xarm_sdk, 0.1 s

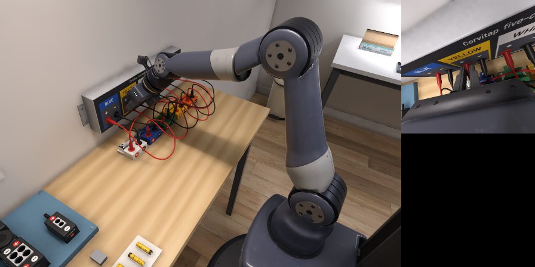R 670 -12 122, 61 15 -78, 2 -99 -16, 10. Base. Camera 146 486 625, 35 -67 -66, -86 -51 7
arm.set_servo_cartesian([670.4, -11.5, 121.6, -168.1, -37.0, -5.8])
arm.set_gripper_position(80)
base.move(0.0, 0.0, 0.0)

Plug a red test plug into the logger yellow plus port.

arm.set_servo_cartesian([670.5, -12.0, 121.0, -168.2, -37.0, -5.9])
arm.set_gripper_position(157)
base.move(-0.1, 0.0, 0.0)
